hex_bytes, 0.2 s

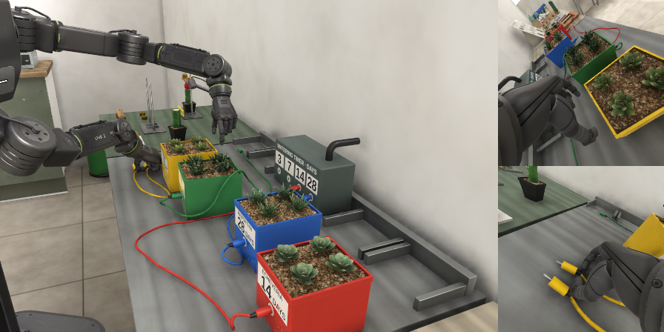R -313 481 1114, -18 93 31, 87 0 49, 8, tips 14 25 91, 15 54 92, 6 37 62, -8 34 56, -18 33 50. L -88 352 1068, -12 99 7, -36 -11 93, 45, tips 12 0 101, 13 -78 102, 5 -36 63, -8 -34 55, -18 -33 50. Base. Camera 1300, 0 38 92, 100 -1 0

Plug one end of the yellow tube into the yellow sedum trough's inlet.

8078087FC800800800F708008008008007E3801800800800800800800800800800800800800800800800741800800800800800800800800800800800800800800800800800800
